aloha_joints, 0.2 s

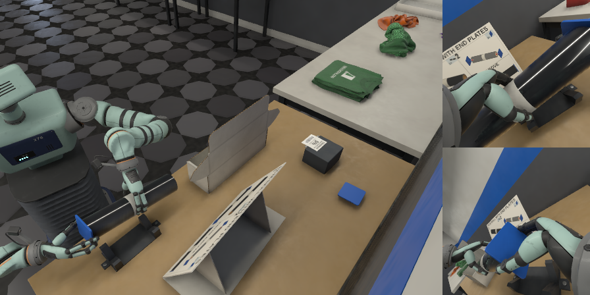R joints 75 29 -31 79 113 -38 54, 654 71 979, -28 96 0, 96 28 0, 74, tips 13 -5 105, 18 85 105, 3 78 106. L joints 76 64 -25 108 97 -110 103, 620 215 950, 7 -29 -95, -97 -22 0, 60, tips 11 -4 104, 17 -76 105, 2 -77 105. Torso joints 106. Base. Camera 1224 150 1705, -60 40 -69, 57 82 -1
[1.330, 1.112, -0.432, 1.878, 1.686, -1.926, 1.790, 0.74, 0.011, -0.004, 0.104, 0.017, -0.076, 0.105, 0.002, -0.077, 0.105, 1.312, 0.512, -0.535, 1.375, 1.981, -0.667, 0.944, 0.92, 0.013, -0.005, 0.105, 0.018, 0.085, 0.105, 0.003, 0.078, 0.106, 0.106, 0.000, 0.000, 0.000]

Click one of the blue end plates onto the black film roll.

[1.336, 1.109, -0.434, 1.877, 1.689, -1.926, 1.790, 0.56, 0.017, -0.049, 0.091, 0.017, -0.044, 0.101, 0.003, -0.060, 0.102, 1.319, 0.497, -0.553, 1.378, 1.959, -0.650, 0.954, 0.73, 0.014, 0.022, 0.106, 0.017, 0.067, 0.108, 0.003, 0.069, 0.105, 0.106, 0.000, 0.000, 0.000]
